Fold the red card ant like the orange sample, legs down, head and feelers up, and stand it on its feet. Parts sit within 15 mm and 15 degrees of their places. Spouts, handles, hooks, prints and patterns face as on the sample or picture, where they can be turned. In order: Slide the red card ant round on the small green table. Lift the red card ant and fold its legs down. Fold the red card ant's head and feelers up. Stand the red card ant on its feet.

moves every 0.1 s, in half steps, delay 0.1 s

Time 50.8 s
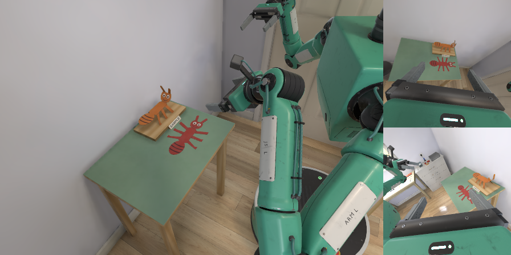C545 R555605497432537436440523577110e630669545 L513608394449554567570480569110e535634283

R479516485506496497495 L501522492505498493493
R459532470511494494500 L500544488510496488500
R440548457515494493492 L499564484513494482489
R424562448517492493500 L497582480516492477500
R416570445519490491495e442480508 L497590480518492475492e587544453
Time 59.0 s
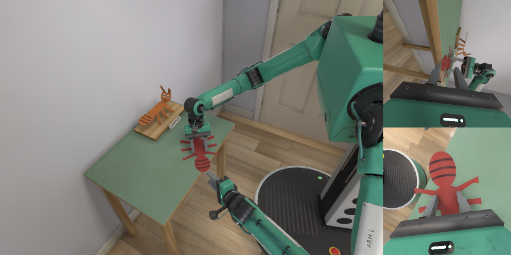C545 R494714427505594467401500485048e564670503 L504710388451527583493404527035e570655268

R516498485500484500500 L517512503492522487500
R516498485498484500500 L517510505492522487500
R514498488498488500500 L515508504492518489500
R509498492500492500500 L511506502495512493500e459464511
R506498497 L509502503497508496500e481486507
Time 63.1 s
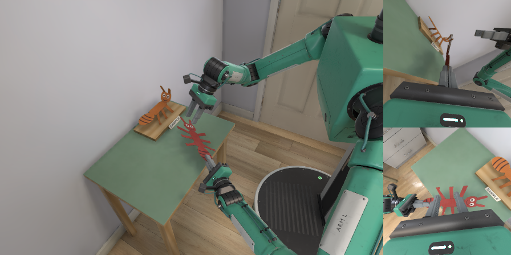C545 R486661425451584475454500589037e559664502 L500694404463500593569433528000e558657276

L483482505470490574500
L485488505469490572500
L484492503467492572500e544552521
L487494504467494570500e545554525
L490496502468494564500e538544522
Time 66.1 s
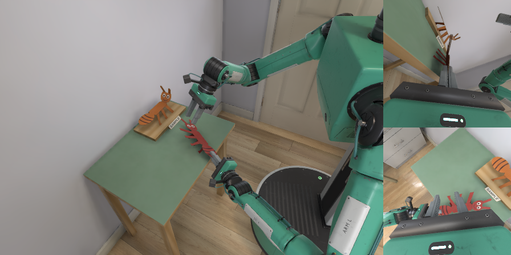C545 R487661426451584475454500589037e560664503 L507710419454500589538409519000e579685294

R518502523 L500506500511500478500
R521504529 L502494502
R522506533 L503484504496500503500
R524508535 L503462506489500518500
R524510533502500500500 L501442508483500531500
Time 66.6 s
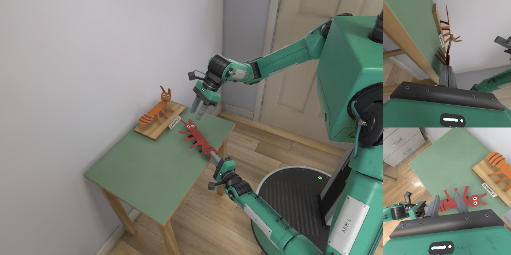C545 R492663434451584475454500589037e565666510 L507705419454500589540411521000e579684293

R524512533 L500438510475500547500
R521514531 L498442512471500556500
R521520529 L498452512469500560500
R519524527 L498462512468500562500
R513524520 L500476510471500558500
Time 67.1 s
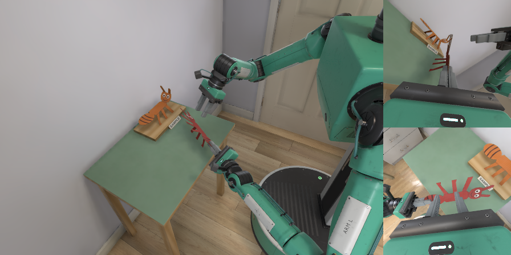C545 R497667441451584476454499589037e573668517 L506694422454500589574445538000e577684293

R510524512 L499486506476500549500
R507518505 L500492502484500535500
R504512501 L502496500489500522500
hold
L502498500498500502500
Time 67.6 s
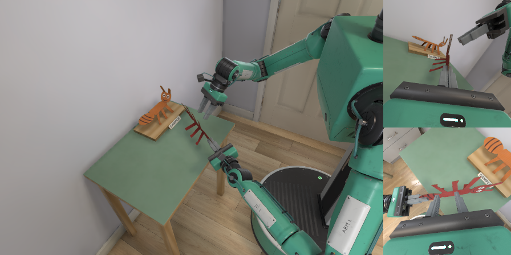C545 R498672442451584476454499589037e576670519 L506692423454500589586474544000e577684294

hold
hold
hold
R472510488510502484500
R445524475519502466500
R440544467522502460500e408448436
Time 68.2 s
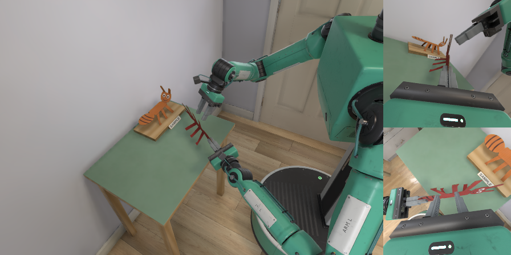C545 R492674440461590482455499589037e567667513 L506692423454500589586474544000e577684294

R458562477522500460500e428454445
R487568494520500462500e453468461
R513562506517500467500e473474484
R522542512511502480500e488482500
R516520510506500489500
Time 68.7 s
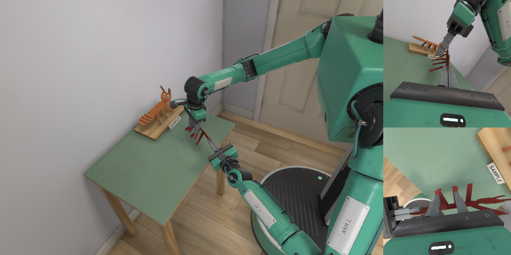C545 R489690438491600498455498589037e556658505 L506692423454500589586474544000e577684294

R498492498
R484470490e474468490
R487432496e464430514
R505406515e467404544
R530420546e493416570
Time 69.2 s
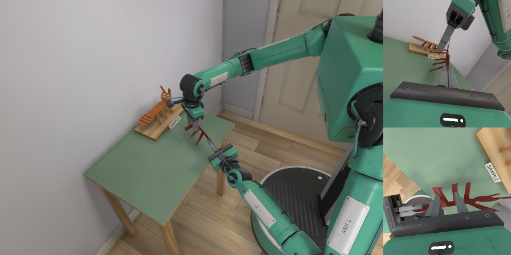C545 R488676439493600499455498589037e550645508 L506692423454500589586474544000e577684294

R546452567e518436586
R526484569e523462567
R490500552e514482534
R462510516
R451516486
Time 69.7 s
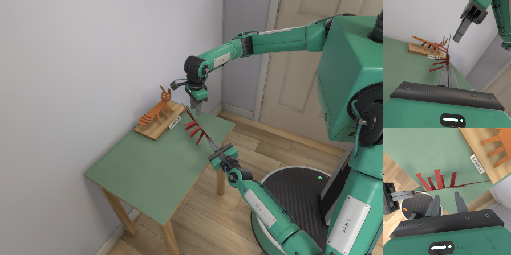C545 R489674451493600498455499589037e553635521 L506692423454500589586474544000e577684294

R453536475
R462560480
R489570496 L502498502
R513564508
R522540512
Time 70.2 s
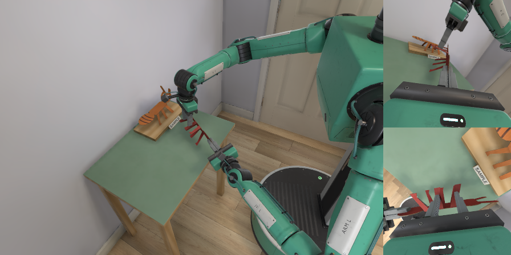C545 R483689449493600499455498589037e551641515 L506692423454500589586474544000e577684294

R517518507
R500496498
R482482491
R473462486
R475446486500496498500 L502498500500498502500
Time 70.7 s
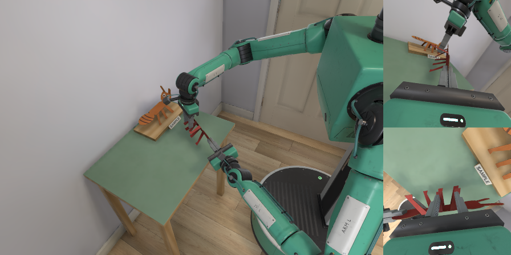C545 R481687447493600498455499589037e550640514 L506692423454500589586474544000e577684294

R484440499500474498500 L502498500499498504500
R494444513497446496497 L502498502497500507500
R503452532496432501500 L502498502492500513500
R510456545493428507500 L500498502489500520500
R513468557494428513500 L502498500488500524500
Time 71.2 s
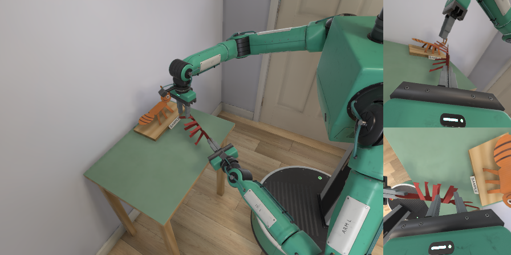C545 R479673452494600493420500560034e550631519 L506692423454500589588484545000e577684294

R516480562495428517496 L502498500487500529500
R516494562499428520500 L502498500485500529500
R514504562502428524500 L500498500485500529500
R512514559506430525500 L500498500485500529500
R507520556511432527496 L502500500485500529500
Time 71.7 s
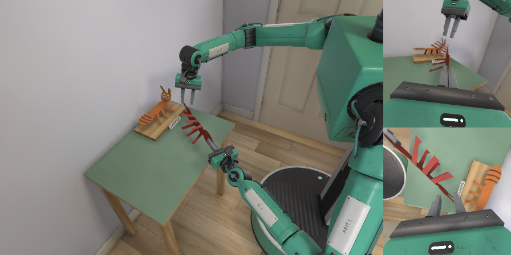C545 R482673468481597487402481499030e563630536 L506692423454500589588514545000e577684294

R502524546512438526500 L502498500486500527500
R500524536512450522500 L502498500489500522500
R498520525509464517500 L500498500493500517500
R498512512506478511500 L502500500496500511500
R499504504503490506500 L502498500497500505500
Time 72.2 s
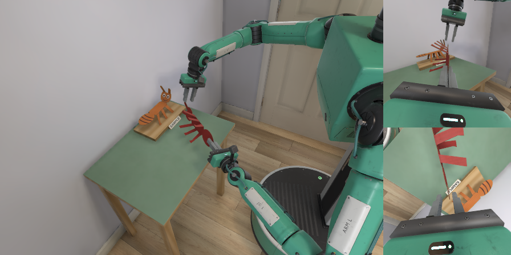C545 R482678477470594486415466459026e571631543 L506692423454500589584534543000e578685295

L502498500
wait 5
R502498498
hold
R502498498
hold
